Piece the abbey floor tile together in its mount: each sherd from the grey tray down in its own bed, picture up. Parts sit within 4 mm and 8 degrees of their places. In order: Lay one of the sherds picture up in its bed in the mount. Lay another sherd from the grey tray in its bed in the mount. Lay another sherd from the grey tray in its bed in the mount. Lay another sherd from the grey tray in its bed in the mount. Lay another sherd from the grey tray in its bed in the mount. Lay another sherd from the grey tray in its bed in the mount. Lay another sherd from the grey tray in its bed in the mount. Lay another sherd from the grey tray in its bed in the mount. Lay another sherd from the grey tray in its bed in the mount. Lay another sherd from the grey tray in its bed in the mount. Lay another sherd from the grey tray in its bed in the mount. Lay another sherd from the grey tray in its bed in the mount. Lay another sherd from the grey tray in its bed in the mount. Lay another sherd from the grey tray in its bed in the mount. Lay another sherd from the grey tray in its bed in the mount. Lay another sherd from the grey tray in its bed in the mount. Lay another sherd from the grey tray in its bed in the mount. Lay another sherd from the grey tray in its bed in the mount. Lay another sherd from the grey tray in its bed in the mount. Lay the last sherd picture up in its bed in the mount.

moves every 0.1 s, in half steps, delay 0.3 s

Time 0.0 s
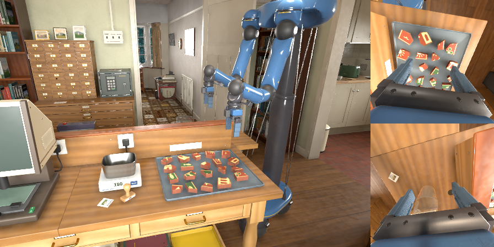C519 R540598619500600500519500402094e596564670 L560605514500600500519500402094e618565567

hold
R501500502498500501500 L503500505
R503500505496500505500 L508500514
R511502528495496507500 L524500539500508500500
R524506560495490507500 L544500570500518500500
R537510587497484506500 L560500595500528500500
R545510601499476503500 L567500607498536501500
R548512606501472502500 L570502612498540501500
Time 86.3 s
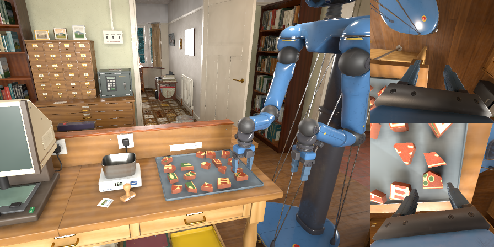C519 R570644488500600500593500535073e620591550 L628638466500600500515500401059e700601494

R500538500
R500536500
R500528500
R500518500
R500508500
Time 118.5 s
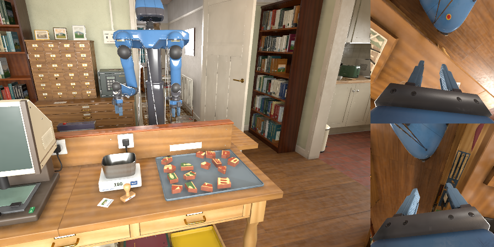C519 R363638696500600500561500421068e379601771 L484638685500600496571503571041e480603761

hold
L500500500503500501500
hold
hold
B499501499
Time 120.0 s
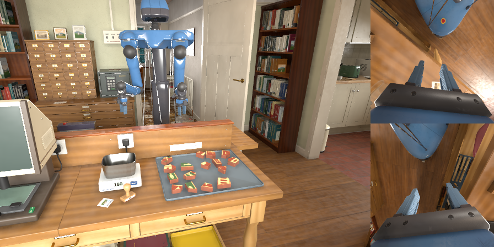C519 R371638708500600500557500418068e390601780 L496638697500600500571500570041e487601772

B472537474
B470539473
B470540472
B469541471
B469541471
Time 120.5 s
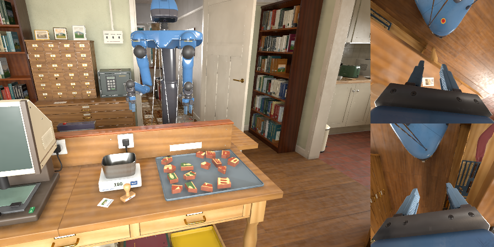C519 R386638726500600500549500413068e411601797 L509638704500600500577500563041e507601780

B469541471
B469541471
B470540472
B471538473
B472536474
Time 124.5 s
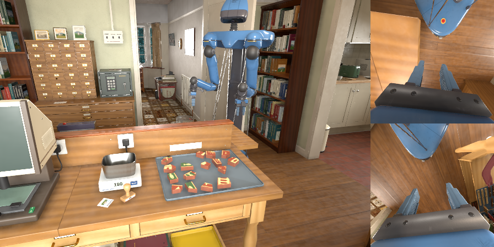C519 R524638774500600500498500400068e580601823 L618638693500600500599500516041e655601760

B487537485
B488534486
B490530487
B491526489
B492522491
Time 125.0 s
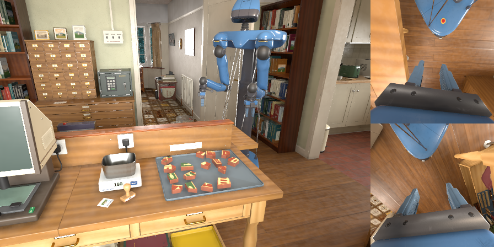C519 R547637770500600500491500400068e609601815 L636638683500600501600500509041e678601746

B494518493
B495514494
B496510496
B498506498
hold
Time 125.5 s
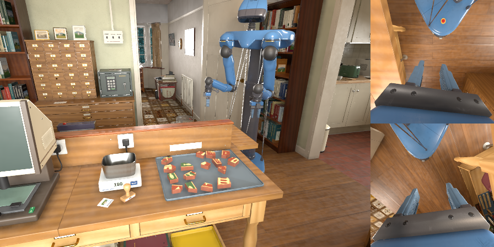C519 R557637768500600500488500401068e620601811 L643638678500600501600500506041e687601740

B501505498
B502511496
B503518494
B504524493
B505530492
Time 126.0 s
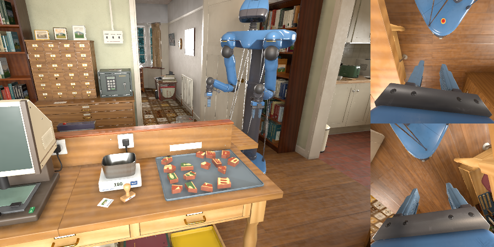C519 R559638767500600500487500401068e623601809 L644638676500600500600500505041e690601738

B506536490
B507541488
B507545486
B508548485
B509552484
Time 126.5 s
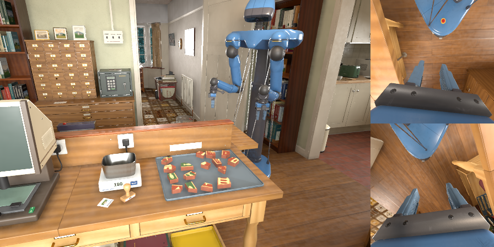C519 R568638757500600500484500401068e632601798 L650638663500600500600500502041e697601725

B510557483
B511560482
B511562481
B511563481
B511564480
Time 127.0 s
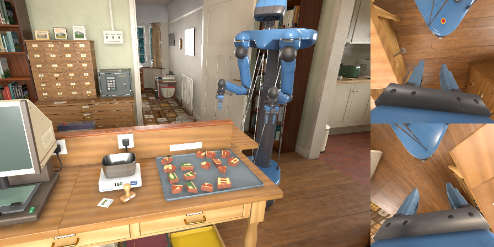C519 R583638737500600500478500402068e649601775 L660638638500600500600500496041e709601698

B512565480
B512565480
B511564481
B511563481
B511562481
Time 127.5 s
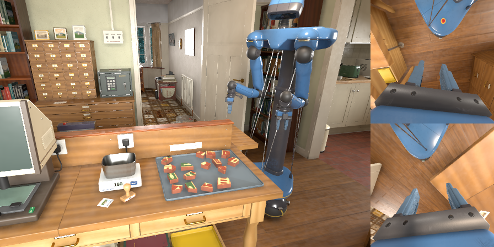C519 R602638709500600500470500405068e672601739 L670638604500600500599500487041e725601657

B510559482
B509556483
B509552484
B509549485
B508544487
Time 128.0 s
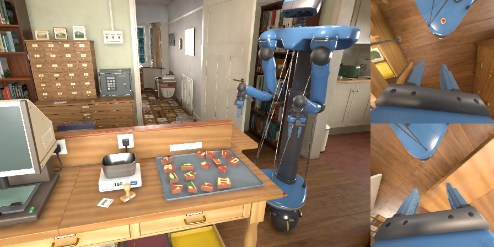C519 R614638686500600500464500407068e685601714 L676638577500600501598500481041e734601629

B507539488
B505534489
B504528491
B504522493
B503516495
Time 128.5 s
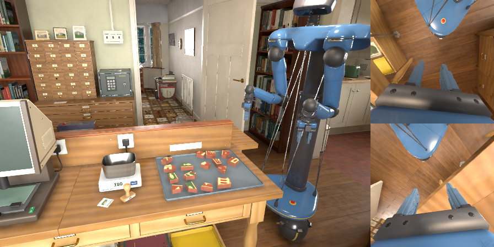C519 R624637667500600500459500409068e697601690 L679638555500600501597500476041e740601603

B502511497
hold
B503505498
B509511493
B518520488
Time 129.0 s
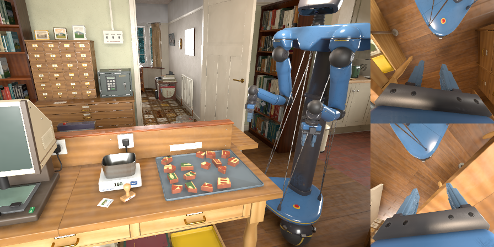C519 R627638659500600500457500410068e701601679 L680638546500600501597500474041e742601591

L498502492500500500500 B526528484
B532535480
B536540476
B540544474
B542546472
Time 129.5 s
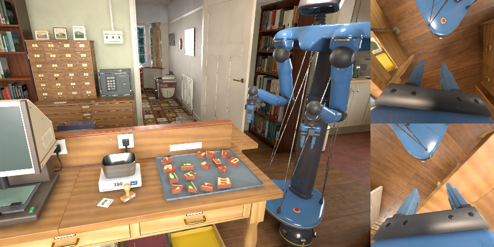C519 R624638651500600500454500411068e700601670 L673637536500600500595500470041e738601580

B542546472
B541544472
B540543474
B536539476
B531534479
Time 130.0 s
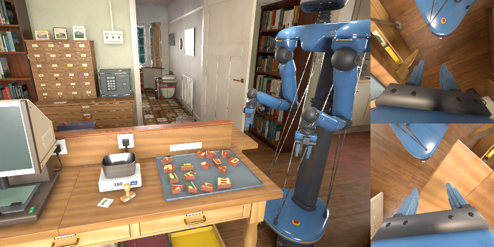C519 R616638628500600500445500417068e693601640 L652638509500600500592500460041e722601547

B525527483
B518520488
B510512493
hold
hold
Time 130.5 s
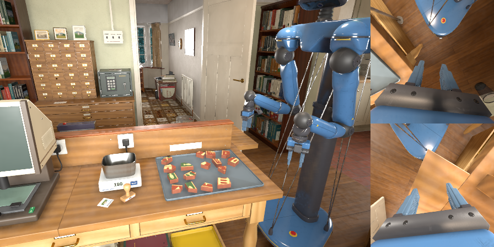C519 R607638611500600500438500421068e685601616 L634638489500600500588500453041e706601520

hold
hold
hold
hold
hold
